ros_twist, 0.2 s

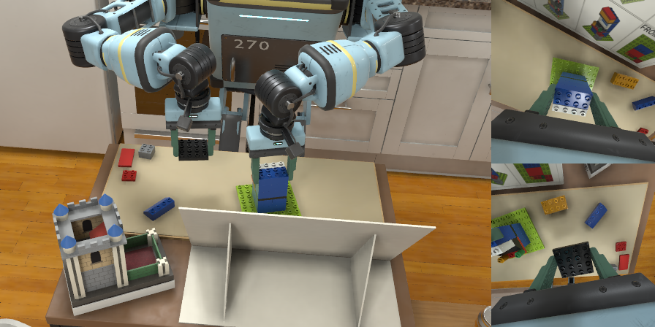R 528 -155 144, -1 0 -100, 16 -99 0, 63. L 568 19 123, -1 3 -100, 22 -97 -3, 63. Base. Camera 1503 -28 956, -76 -1 -65, -6 100 5

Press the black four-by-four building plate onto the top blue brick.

right_twist: {linear: {x: 0.000, y: 0.000, z: 0.000}, angular: {x: 0.00, y: 0.00, z: 0.00}}
right_gripper: {position: 0.053}
left_twist: {linear: {x: -0.003, y: -0.003, z: -0.030}, angular: {x: 0.00, y: 0.00, z: 0.00}}
left_gripper: {position: 0.044}
cmd_vel: {linear: {x: 0.000, y: 0.000}, angular: {z: 0.00}}
